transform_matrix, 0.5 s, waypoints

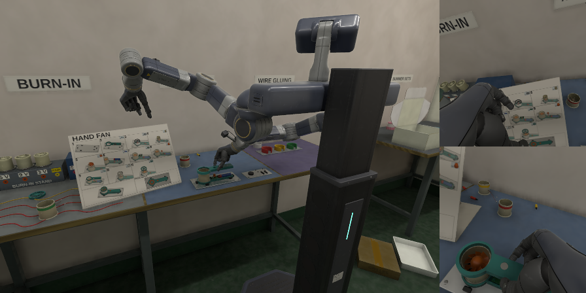R 392 207 76, 0 44 -90, 100 0 0, 18, tips 16 24 124, 16 68 126, 6 45 62, -10 43 56, -22 42 51. L 396 523 358, 15 -34 -93, -91 -41 0, 37, tips 15 -11 124, 15 -82 126, 7 -44 74, -10 -40 66, -21 -39 60. Base. Camera -554 615 533, 86 -39 -32, -40 -91 1
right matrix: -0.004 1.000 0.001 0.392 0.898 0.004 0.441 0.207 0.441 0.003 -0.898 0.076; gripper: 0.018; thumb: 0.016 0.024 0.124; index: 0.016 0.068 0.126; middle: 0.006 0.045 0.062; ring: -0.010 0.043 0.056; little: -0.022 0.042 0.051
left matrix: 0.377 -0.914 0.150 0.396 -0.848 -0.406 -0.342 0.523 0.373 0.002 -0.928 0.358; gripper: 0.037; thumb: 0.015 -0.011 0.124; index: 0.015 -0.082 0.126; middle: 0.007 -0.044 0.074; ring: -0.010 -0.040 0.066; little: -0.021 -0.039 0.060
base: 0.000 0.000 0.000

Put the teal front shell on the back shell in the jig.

right matrix: -0.004 1.000 0.001 0.391 0.898 0.003 0.440 0.207 0.440 0.002 -0.898 0.044; gripper: 0.002; thumb: 0.016 0.039 0.121; index: 0.017 0.054 0.122; middle: 0.006 0.045 0.063
left matrix: 0.377 -0.914 0.150 0.395 -0.848 -0.406 -0.342 0.523 0.373 0.002 -0.928 0.358; index: 0.015 -0.083 0.126; middle: 0.007 -0.044 0.073; ring: -0.010 -0.040 0.067; little: -0.022 -0.039 0.059
base: 0.000 -0.001 0.000
